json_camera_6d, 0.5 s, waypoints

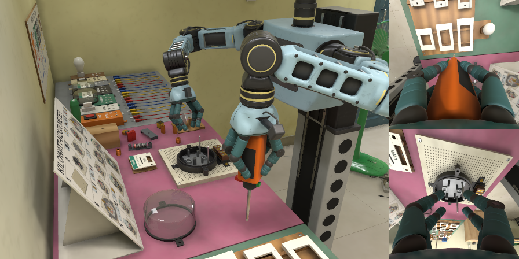R -20 -15 1111, 20 97 10, 85 -23 47, 33, tips 19 -24 132, 19 25 131, -19 24 131, -19 -25 132. L 111 71 645, 1 89 45, -97 12 -23, 19, tips 19 18 130, 19 -18 130, -19 -17 130, -19 17 130. Base. Camera 612, -1 -89 -45
{"right": {"position": [-0.020, -0.015, 1.111], "rotation": [-0.478, 0.013, 0.878, 0.854, -0.225, 0.468], "gripper": 0.033, "thumb": [0.019, -0.024, 0.132], "index": [0.019, 0.025, 0.131], "middle": [-0.019, 0.024, 0.131], "ring": [-0.019, -0.025, 0.132]}, "left": {"position": [0.111, 0.071, 0.645], "rotation": [0.260, 0.429, -0.865, -0.966, 0.124, -0.229], "gripper": 0.019, "thumb": [0.019, 0.018, 0.130], "index": [0.019, -0.018, 0.130], "middle": [-0.019, -0.017, 0.130], "ring": [-0.019, 0.017, 0.130]}, "base": [0.000, 0.000, 0.000]}

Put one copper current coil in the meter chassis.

{"right": {"position": [-0.051, -0.008, 1.221], "rotation": [-0.712, 0.044, 0.701, 0.647, -0.350, 0.678], "gripper": 0.019, "thumb": [0.019, -0.020, 0.130], "index": [0.019, 0.019, 0.131], "middle": [-0.019, 0.019, 0.131], "ring": [-0.019, -0.018, 0.131]}, "left": {"position": [0.111, 0.070, 0.644], "rotation": [0.260, 0.428, -0.865, -0.966, 0.124, -0.229], "gripper": 0.005, "thumb": [0.017, -0.009, 0.117], "index": [0.021, 0.025, 0.097], "middle": [-0.017, 0.025, 0.100], "ring": [-0.017, -0.026, 0.097]}, "base": [0.000, 0.000, 0.001]}
